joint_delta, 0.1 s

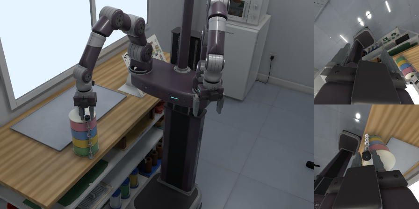R joints 5 20 30 92 1 37 -38, 450 -221 260, 0 1 -100, 53 -85 -1, 34. L joints 25 -18 24 125 0 49 20, 270 283 387, 1 0 -100, 71 -71 0, 94. Torso joints 882. Base. Camera 1352 652 1174, -72 -41 -56, -51 86 4

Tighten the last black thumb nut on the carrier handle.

R500500500501500500490500
